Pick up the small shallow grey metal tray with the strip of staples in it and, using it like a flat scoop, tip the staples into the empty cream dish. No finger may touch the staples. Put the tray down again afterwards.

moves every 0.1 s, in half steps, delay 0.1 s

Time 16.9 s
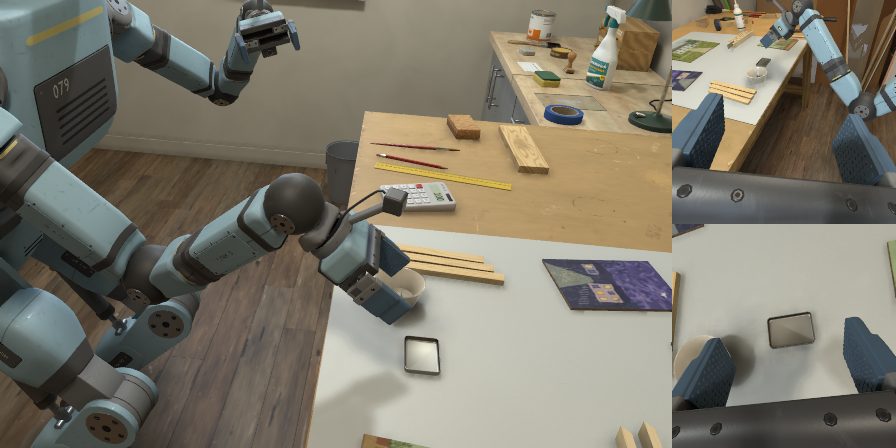C531 R526619410578563492490500401094e429654460 L471579551526512404406525478094e426638664

R490488502
hold
hold
hold
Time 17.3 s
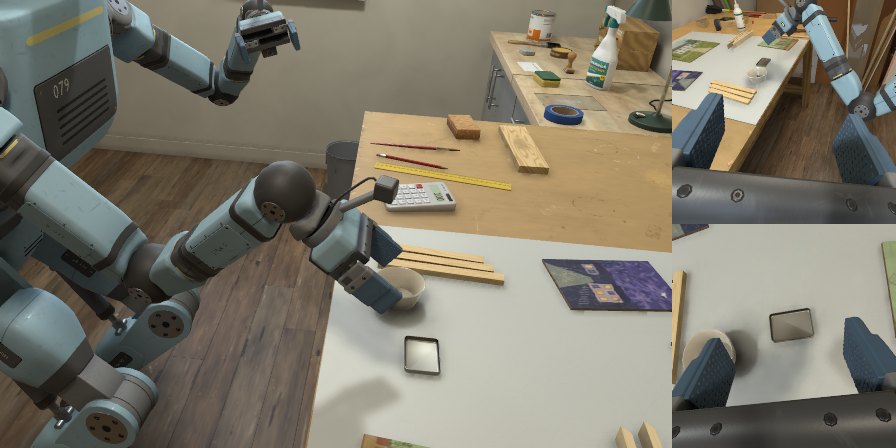C531 R524616410577563492490500401094e429654460 L471579551526512404406525478094e426638664

hold
hold
hold
hold
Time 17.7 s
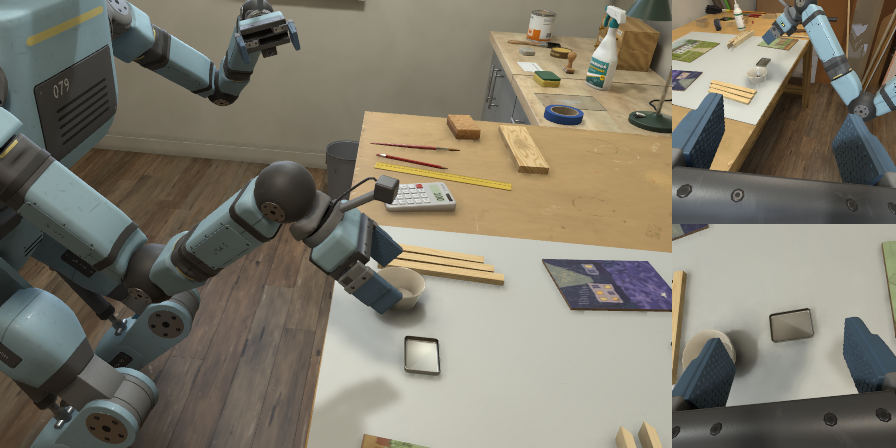C531 R524616410577563492490500401094e429654460 L471579551526512404406525478094e426638664

hold
hold
hold
hold
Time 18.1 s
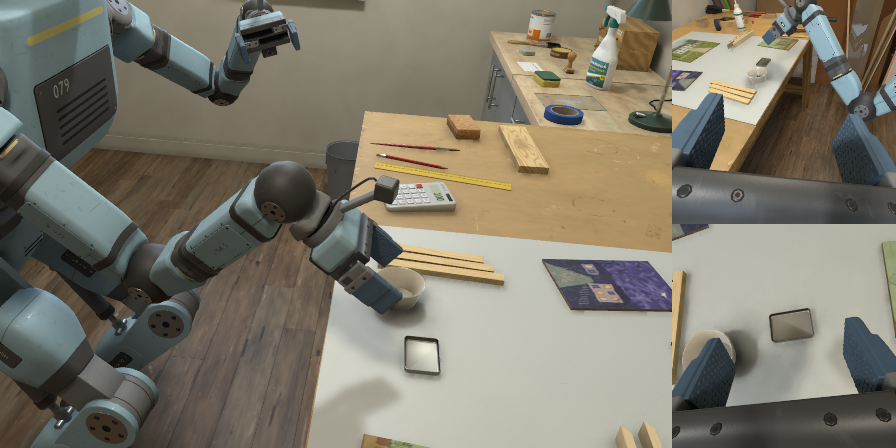C531 R524616410577563492490500401094e429654460 L471579551526512404406525478094e426638664

done
